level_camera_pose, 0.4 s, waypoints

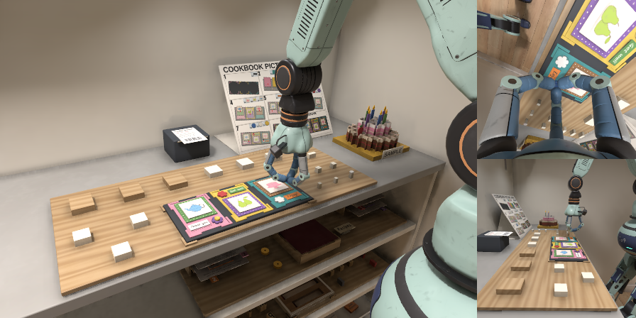R 129 390 681, 1 100 1, -50 0 86, 7, tips 0 -12 133, 10 5 133, -10 5 133. Base. Camera 460, 1 44 90, 100 -2 0
R532597420501600501450500586007t500500500i500500500m500500500 B500500500

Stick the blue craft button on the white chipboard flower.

R527603417500600500450500586000t500505497i493496495m507496495
